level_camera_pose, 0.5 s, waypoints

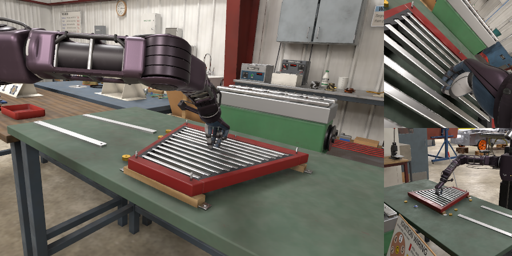R 85 281 812, -1 100 1, 60 0 80, 7, tips 12 30 104, 20 50 105, 4 50 105, -8 36 47, -19 35 43. Base. Camera 335, 2 27 96, 100 -7 0
R521570453499600501560500580007t500500500i500500500m500500500r500500500l500500500 B500500500

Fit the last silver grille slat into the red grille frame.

R521570453498600501560500580011t500498500i500503500m500503500
